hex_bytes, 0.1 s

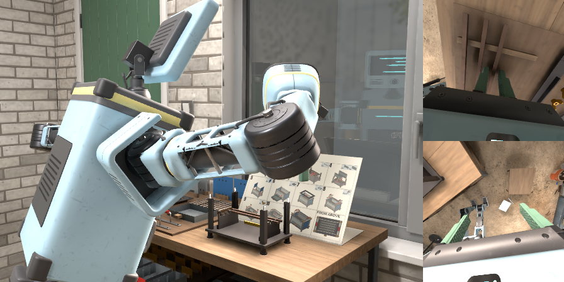R 171 177 957, 1 100 0, 46 0 -89, 110. L -382 452 1750, 0 100 -1, 69 0 73, 22. Base. Camera 482, 0 11 99, 100 0 0

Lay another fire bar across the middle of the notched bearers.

8008008008008008000008057F8801814813801FFD800800800
